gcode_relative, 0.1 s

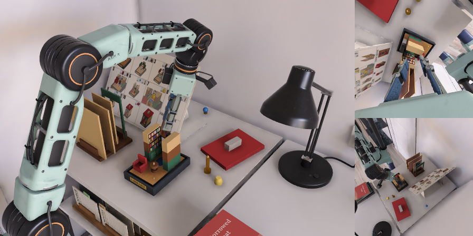R 477 132 206, -20 21 -96, -60 -80 -5, 37. Base. Camera -19 -599 817, 48 67 -57, 80 -60 -3

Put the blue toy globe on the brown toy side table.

G91 G1 X22.2 Y-3.5 Z7.3 A1.6 B-0.1 C-4.7 S36.6
